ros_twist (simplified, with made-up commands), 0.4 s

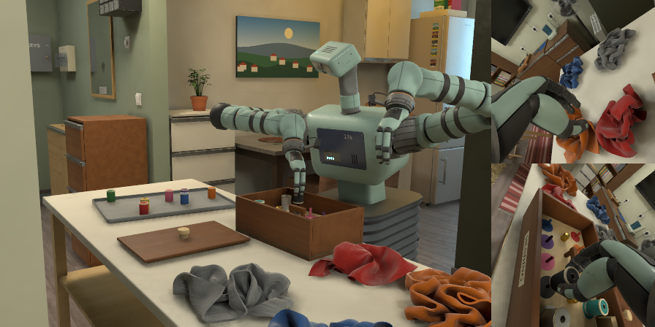R 435 71 117, 0 0 -100, 71 71 0, 22, tips 13 22 104, 18 56 105, 3 56 105. L 520 387 261, 0 0 -100, -96 -28 0, 21, tips 12 -23 104, 18 -56 105, 3 -56 105. Base. Camera 1515 948 442, -69 -70 -17, -71 70 0

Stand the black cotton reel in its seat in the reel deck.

right_twist: {linear: {x: -0.003, y: 0.000, z: -0.029}, angular: {x: 0.00, y: -0.03, z: 0.00}}
right_gripper: {position: 0.007}
right_thumb: {thumb_x: 0.000, thumb_y: 0.000, thumb_z: 0.000}
right_index: {index_x: 0.000, index_y: 0.000, index_z: 0.000}
right_middle: {middle_x: 0.000, middle_y: 0.000, middle_z: 0.000}
left_twist: {linear: {x: 0.000, y: 0.000, z: 0.000}, angular: {x: 0.00, y: 0.00, z: 0.00}}
left_gripper: {position: 0.021}
left_thumb: {thumb_x: 0.000, thumb_y: 0.000, thumb_z: 0.000}
left_index: {index_x: 0.000, index_y: 0.000, index_z: 0.000}
left_middle: {middle_x: 0.000, middle_y: 0.000, middle_z: 0.000}
cmd_vel: {linear: {x: 0.000, y: 0.000}, angular: {z: 0.000}}
